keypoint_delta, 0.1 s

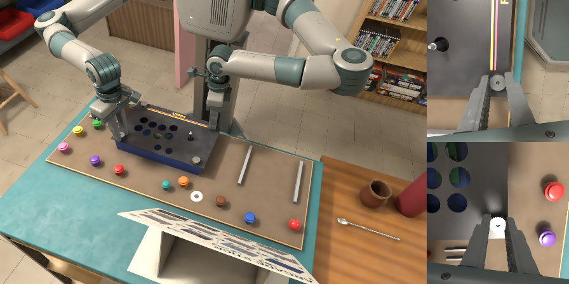R -248 737 621, 0 100 0, -48 0 -88, 22. L 59 737 695, -1 100 0, 14 0 99, 22. Base. Camera 825, 6 77 63, 100 -8 0

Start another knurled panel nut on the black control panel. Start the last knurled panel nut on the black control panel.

R500502500485500520514500480 L500502501478500513520500486 B500500500
